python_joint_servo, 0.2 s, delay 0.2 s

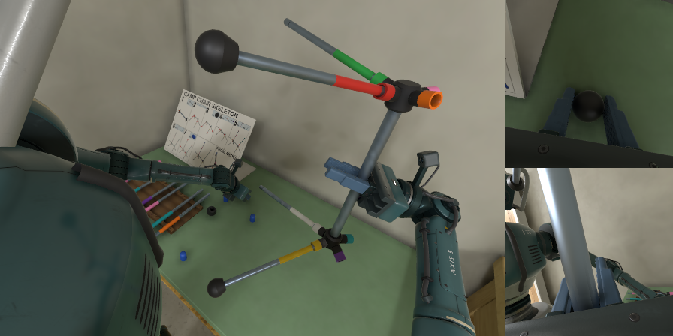R joints 58 19 -44 58 -26 100 -77, 473 -50 422, -57 78 26, 81 59 -1, 18. L joints 33 37 -54 76 18 -50 -125, 586 294 21, 61 11 -79, 18 -98 0, 36. Torso joints 442. Base. Camera 121 -186 677, 57 55 -61, 74 -67 8
right.servo_j([1.018, 0.331, -0.768, 1.018, -0.458, 1.740, -1.348])
right.gripper.move(0.018)
left.servo_j([0.584, 0.644, -0.941, 1.329, 0.322, -0.871, -2.181])
left.gripper.move(0.036)
torso.move(0.442)
base.move(0.000, 0.000, 0.000)

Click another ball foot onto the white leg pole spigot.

right.servo_j([1.017, 0.332, -0.768, 1.022, -0.456, 1.737, -1.346])
right.gripper.move(0.000)
left.servo_j([0.587, 0.658, -0.939, 1.360, 0.331, -0.892, -2.180])
left.gripper.move(0.000)
